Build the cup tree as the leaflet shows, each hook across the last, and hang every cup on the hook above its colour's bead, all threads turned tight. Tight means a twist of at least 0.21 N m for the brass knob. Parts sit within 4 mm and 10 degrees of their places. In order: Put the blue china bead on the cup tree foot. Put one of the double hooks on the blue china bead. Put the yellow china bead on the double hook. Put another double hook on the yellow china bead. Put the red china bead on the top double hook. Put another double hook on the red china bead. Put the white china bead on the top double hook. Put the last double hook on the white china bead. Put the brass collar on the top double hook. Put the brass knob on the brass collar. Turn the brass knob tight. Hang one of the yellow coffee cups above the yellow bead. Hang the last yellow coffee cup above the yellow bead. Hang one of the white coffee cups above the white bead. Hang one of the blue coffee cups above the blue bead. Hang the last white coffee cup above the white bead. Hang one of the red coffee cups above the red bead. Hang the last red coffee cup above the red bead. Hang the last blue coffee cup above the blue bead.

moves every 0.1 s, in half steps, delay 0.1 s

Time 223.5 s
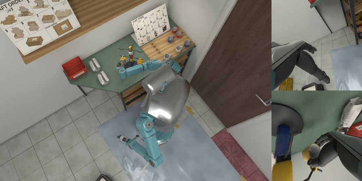C569 R451915484520515597431572503058t515509624i524582625m507581626e524880456 L457963301500600500589500454096t515512623i521394624m504394625e523870255

Rt500498500m500504500
Rt501500500
Rt500501500
R498498489t500497500i500505500m500505500
R494496470
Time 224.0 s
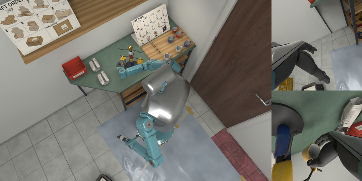C569 R451915484520515597431572503062t515508624i524584625m507585626e524881456 L457963301500600500589500454096t515512623i521394624m504394625e523870255

R490494453
R488492446
R496490445493504504500
R510488447483510511500
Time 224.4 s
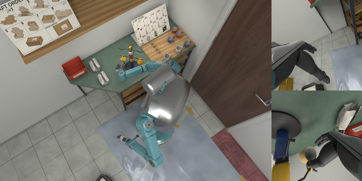C569 R449914475520515597430572503069t515505624i524589625m507589626e521882451 L457963301500600500589500454096t515512623i521394624m504394625e523870255

R533494452476516514500
R558506456472518516500
R576520463471520517500
R588528470471522515500
